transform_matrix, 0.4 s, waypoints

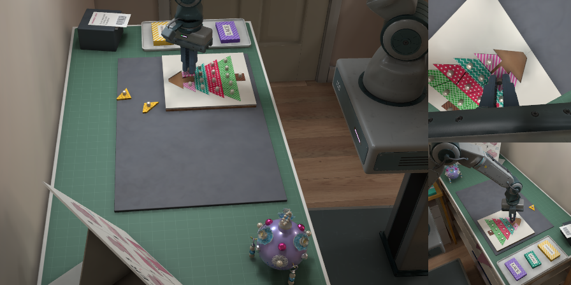R 556 -132 58, -1 0 -100, 86 -51 0, 9. Camera 600 1120 924, -7 -74 -67, -100 7 3
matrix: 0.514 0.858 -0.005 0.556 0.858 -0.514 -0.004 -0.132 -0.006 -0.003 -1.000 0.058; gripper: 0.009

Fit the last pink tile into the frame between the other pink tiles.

matrix: 0.492 0.871 -0.008 0.557 0.871 -0.492 -0.004 -0.134 -0.007 -0.005 -1.000 0.056; gripper: 0.006
